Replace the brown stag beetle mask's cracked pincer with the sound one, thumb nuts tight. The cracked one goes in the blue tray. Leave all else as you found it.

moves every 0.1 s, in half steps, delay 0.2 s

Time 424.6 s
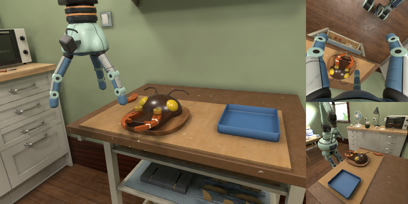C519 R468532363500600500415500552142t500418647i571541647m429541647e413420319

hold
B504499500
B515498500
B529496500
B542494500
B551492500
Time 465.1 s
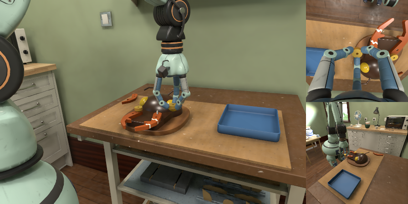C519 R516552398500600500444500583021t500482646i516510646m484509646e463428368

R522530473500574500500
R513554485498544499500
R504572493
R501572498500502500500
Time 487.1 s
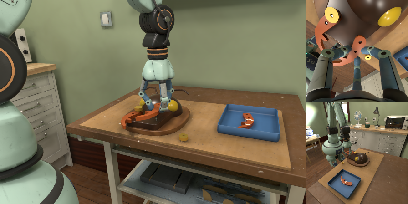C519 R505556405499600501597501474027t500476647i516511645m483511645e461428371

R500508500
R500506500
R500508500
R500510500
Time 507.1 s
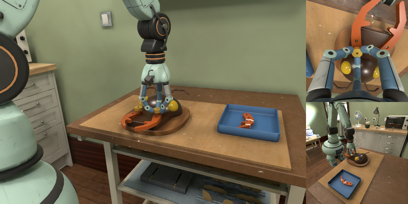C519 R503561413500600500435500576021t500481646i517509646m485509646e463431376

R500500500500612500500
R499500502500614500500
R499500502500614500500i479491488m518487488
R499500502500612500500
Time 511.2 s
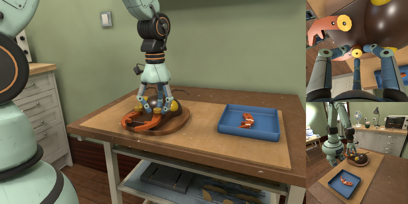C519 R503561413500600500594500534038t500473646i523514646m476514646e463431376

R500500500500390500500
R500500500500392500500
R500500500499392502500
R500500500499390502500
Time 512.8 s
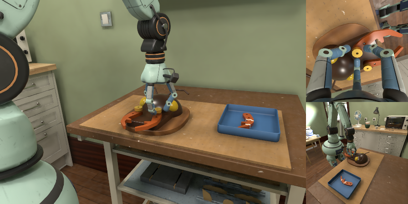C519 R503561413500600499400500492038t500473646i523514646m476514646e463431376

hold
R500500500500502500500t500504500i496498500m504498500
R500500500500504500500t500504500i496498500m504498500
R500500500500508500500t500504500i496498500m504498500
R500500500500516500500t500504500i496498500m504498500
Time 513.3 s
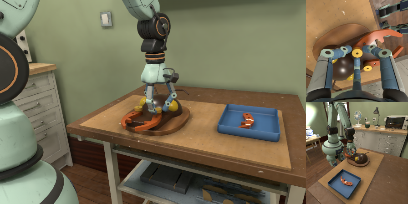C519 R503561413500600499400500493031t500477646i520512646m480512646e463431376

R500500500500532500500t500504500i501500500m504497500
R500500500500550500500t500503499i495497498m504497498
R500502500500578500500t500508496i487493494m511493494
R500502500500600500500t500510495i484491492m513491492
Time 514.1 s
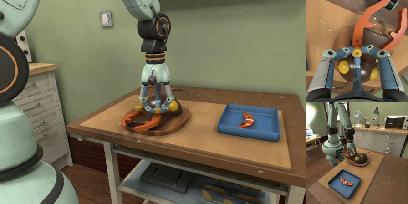C519 R503561413500600500427500568022t500481646i517509646m484510646e463431376

R500498500500614500500
R500500500500612500500
R500500500500614500500
R500498500500614500500
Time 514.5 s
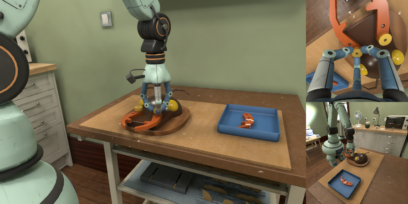C519 R503561413500600500504500600021t500481646i516509646m484509646e463431376

R500498500500614500500
R500500500500614500500
R500500500500612500500
R499498502500612500500
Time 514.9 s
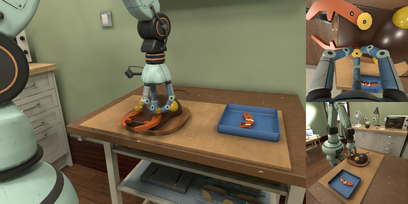C519 R503561413500600500578500562021t500481646i516509646m484509646e463431376

R499498502500612500500
R500500500500614500500
R500500500500612500500
R500498500500612500500
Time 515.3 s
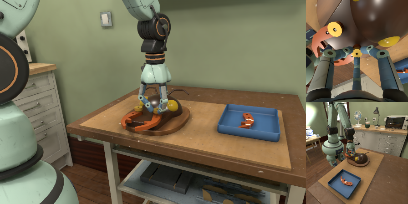C519 R503561413500600500598500482021t500481646i516509646m484509646e463431376

R500498500500614500500
R499500502498612499500
R499500502498612499500
R500498500500614500500
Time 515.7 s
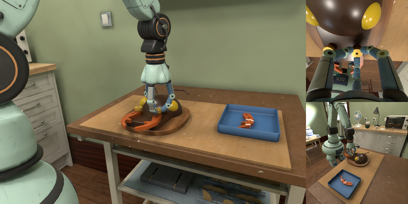C519 R503561413500600500551500414021t500481646i516509646m484509646e463431376

R500498500500614500500
R500500500500606500500
R500500500500564500500
R500498500500522500500
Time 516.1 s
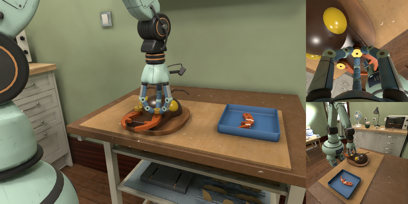C519 R503561413500600500469500405021t500481646i516509646m484509646e463431376

Rt500512495i484491492m516492492
Rt500510496i487493494m513493494
Rt500507497i490495495m510495495
Rt500503499i496498499m503498499
R500500500500498500500t500499500i501500500m499500500
R500500500500496500500t500497500i502501500m497501500
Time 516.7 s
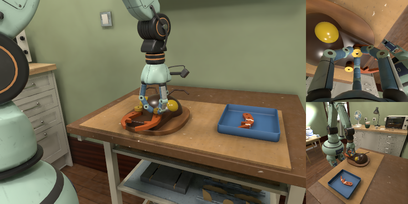C519 R503561413500600500443500418022t500481646i516510646m484510646e463431376

R500500500500486500500t500495499i504502499m496502499
R500500500500450500500t500493500i506503500m494503500
R500500500500412500500t500495500i505503500m496503500
R500500500500392500500t500498501
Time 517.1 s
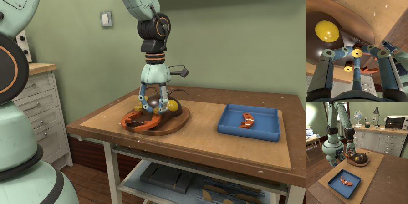C519 R503561413500600500446500416026t500479646i518511647m481510646e463431376

R500500500500390500500
R500500500500390500500
R500500500500390500500
R500500500502390501500t500499500
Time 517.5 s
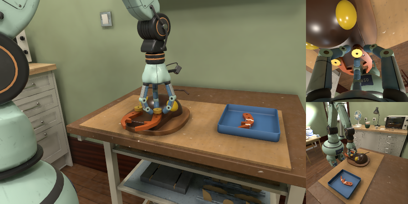C519 R503561413500600500518500402037t500473646i523514646m477513646e463431376

R500500500502388501500
R500500500500390500500
R500500500500392500500
R500500500500390500500
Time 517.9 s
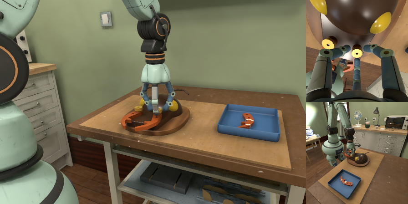C519 R503561413500600500586500448038t500473647i524514646m477514646e463431376

R500500500500390500500
R500500500500390500500
R500500500500388500500
R500500500500390500500
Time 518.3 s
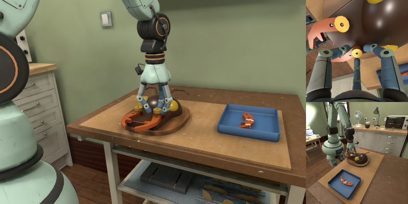C519 R503561413500600500596500528038t500473647i524514646m477514646e463431376

R500500500500392500500
R500500500500392500500
R500500500500388500500
R500500500500388500500
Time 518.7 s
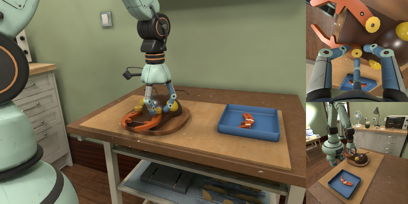C519 R503561413500600500544500590038t500473647i524514646m477514646e463431376

R500500500500390500500
R500500500500390500500
R500500500500390500500
R500500500500388500500
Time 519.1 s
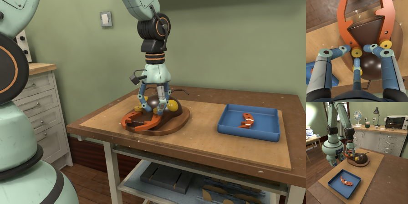C519 R503561413500600500462500592038t500473647i524514646m477514646e463431376

R500500500500388500500
R500500500501388498500
R500500500501398498500
R500500500500436500500
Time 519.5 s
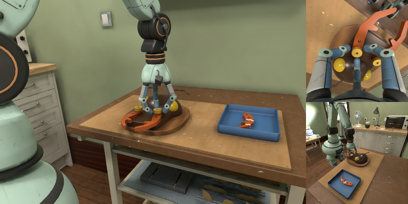C519 R503561413499600500406500534038t500473647i524514646m477514646e463431376

R500500500500476500500
R500500500500496500500
R500500500
Rt500505500i496498500m503498500
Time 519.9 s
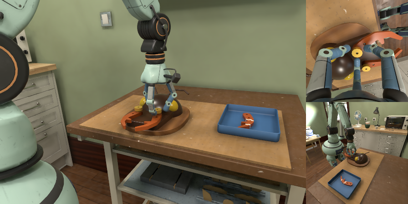C519 R503561413500600500401500485038t500473647i524514646m477514646e463431376

hold
R500500500500502500500t500505500i496498500m503498500
Rt500505500i496497500m504498500
R500500500500504500500t500505500i496497500m504498500
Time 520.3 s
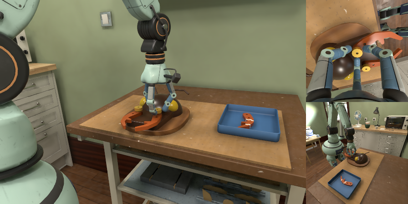C519 R503561413500600500401500485031t500477647i521512646m479512646e463431376

R500500500500508500500t500505500i496498500
R500500500500514500500t500499500i500500499m504498500
R500500500500532500500t500504498i495497498m504497498
R500500500500552500500t500511495i487493494m511493494
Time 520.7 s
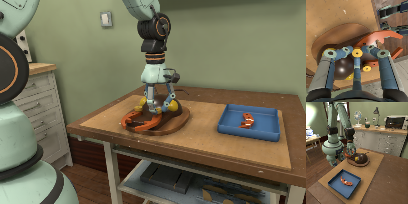C519 R503561413500600500401500490025t500480647i518511647m482511647e463431376

R500500500500578500500t500513494i484491492m513491492
R500500500500600500500
R500500500500612500500t500512494
R500500500500616500500t500514494i483491491m514490492
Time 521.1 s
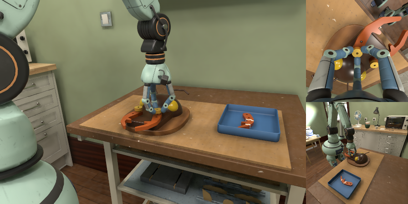C519 R503561413500600500407500536022t500481646i517509646m484510646e463431376

R500500500500616500500t500515493i481490490m516489491
R499500502500616500500t500516493i480490489m517488490
R499500502500614500500
R500500500500614500500t500516492
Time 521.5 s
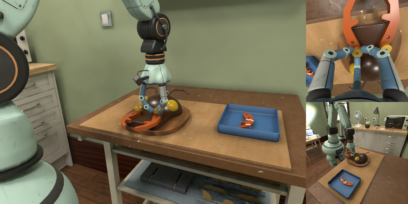C519 R503561413500600500468500595021t500482646i517509646m484510646e463431376

R500500500500614500500
R499500502500612500500
R499500502500614500500
R500500500500616500500
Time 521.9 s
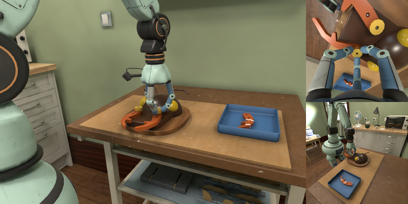C519 R503561413500600500550500586021t500482646i516509646m484510646e463431376

R502500501500616500500
R502500501500614500500
R500500500501614498500
R500500500501616498500
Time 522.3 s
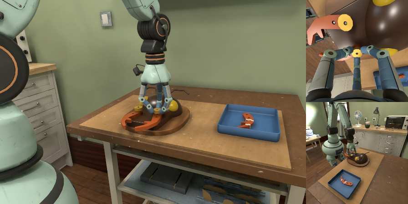C519 R503561413500600499599500517021t500482646i516509646m484509646e463431377

R500500500500614500500
R502500501500614500500
R502500501500614500500
R500500500500614500500
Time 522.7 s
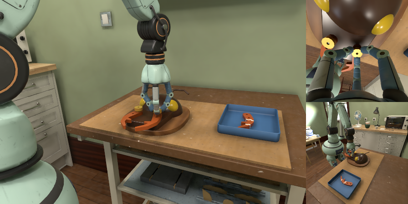C519 R503561413500600500577500436021t500482646i516509646m484509646e463431377

R500500500500614500500
R500500500500616500500
R500500500498614499500
R500500500498606499500
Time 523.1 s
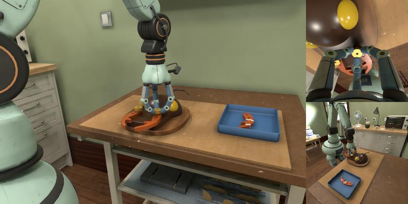C519 R503561413500600500500500400021t500482646i516510646m484510646e463431377

R500500500500566500500
R500500500500524500500
Rt500513494i485491492m515490491
Rt500511495i488492494m512491493
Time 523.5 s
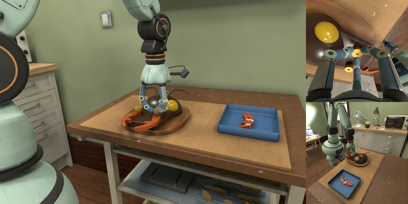C519 R503561413500600500443500418021t500482646i516510646m484510646e463431377

Rt500508496i491494495m509493495
Rt500503499i496498499m503498499
R500500500500498500500t500499500i500501500m499501500
R500500500500496500500t500497500i502502500m497502500
R500500500500486500500t500495500i504502500m496502500
R500500500500448500500t500493500i506503500m494503500
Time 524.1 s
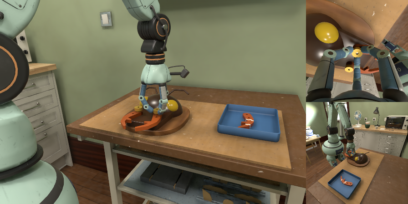C519 R503561413500600500443500418024t500480647i517510647m483510646e463431377

R500500500500410500500t500495500m496502500
R500500500500390500500
R500500500502386501500
R500500500502386501500
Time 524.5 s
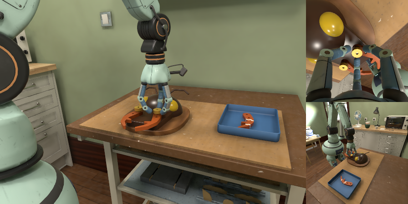C519 R503561413500600499467500406034t500475647i522513647m478513646e463431377

R500500500500388500500
R500500500500384500500
R500500500500386500500
R500500500500388500500
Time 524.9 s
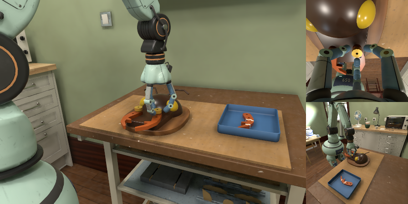C519 R503561413500600500559500419038t500473646i524514647m477513646e463431377

R500500500500388500500
R500500500500388500500
R500500500500386500500
R500500500500386500500
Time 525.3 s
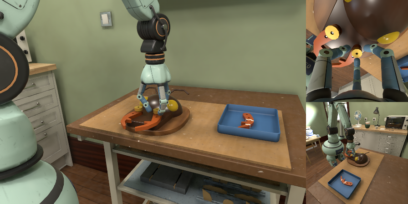C519 R503561413500600500598500481038t500473646i524514647m477513646e463431377

R500500500499384502500
R500500500499386502500
R500500500500388500500
R500500500500388500500
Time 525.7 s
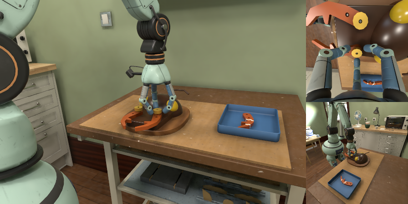C519 R503561413500600500571500571038t500473646i524514647m477513646e463431377

R500500500500386500500
R500500500500386500500
R500500500500386500500
R500500500500386500500
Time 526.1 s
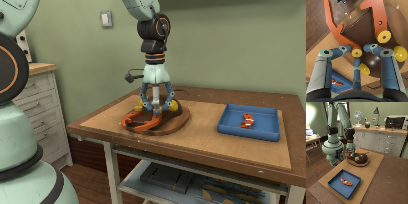C519 R503561413500600500494500600038t500473646i524514647m477513646e463431377

R500500500500386500500
R500500500500386500500
R500500500500388500500
R500500500500386500500
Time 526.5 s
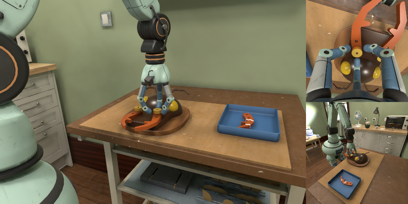C519 R503561413500600500420500560038t500473646i524514647m477513646e463431377

R500500500500394500500
R500502500500434500500
R500502500500474500500
R500500500
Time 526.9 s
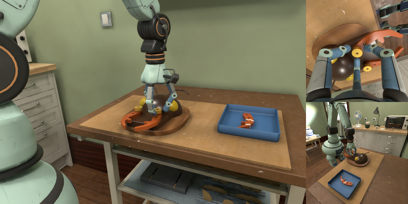C519 R503561413500600500400500491038t500473646i524514647m477513646e463431377

hold
Rt500505500i496498500m503498500
hold
R500500500500502500500t500505500i496497500m503498500
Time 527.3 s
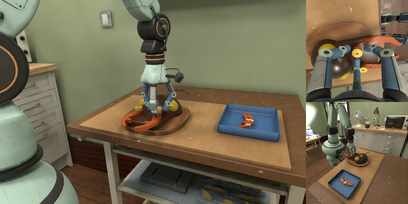C519 R503561413500600500404500471038t500473646i524514647m477513646e463431377

Rt500505500i496497500m503498500
R500500500500504500500t500505500i496497500m503498500
R500500500500508500500t500505500i495498500m503498500
R500500500500516500500t500499500i499500500m504498501
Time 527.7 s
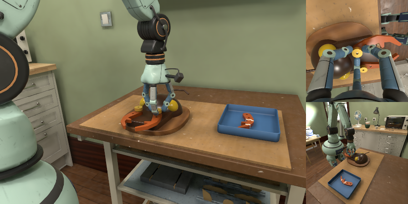C519 R503561413500600500404500471028t500479646i520511647m480511646e463431377

R500500500500532500500t500502499i497499499m501500500
R500500500500550500500t500508496i490495495m508495496
R500500500500576500500t500515493i482491490m515491491
R500500500500596500500t500518491i478488487m519488488
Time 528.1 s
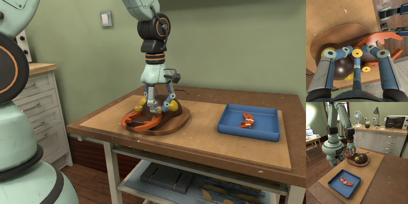C519 R503561413500600500400500490025t500480647i519510647m482511647e463431377

R500500500500604500500t500517492
R500500500500608500500
R499498502500606500500
R499498502500608500500
